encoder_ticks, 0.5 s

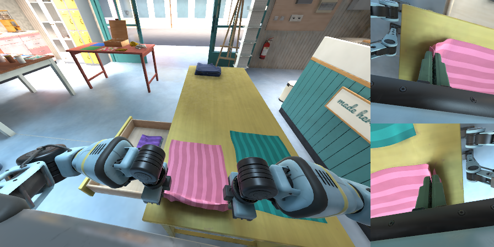R joints 81 38 -79 133 66 -100 0, 314 -126 878, 0 0 -100, -100 -2 0, 3. L joints 79 37 -77 133 66 -101 3, 314 124 879, 0 -1 -100, 100 3 0, 3. Torso joints 449. Base. Head 9 43. Camera 171 12 1368, 72 11 -68, 15 -99 0
2965,2477,1148,3565,2804,913,2049,3,2944,2469,1170,3567,2795,897,2080,3,449,0,0,2048,2145,2536

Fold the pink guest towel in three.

2979,2468,1160,3469,2811,937,1966,5,2958,2462,1179,3481,2796,920,2001,5,449,0,0,2048,2145,2536
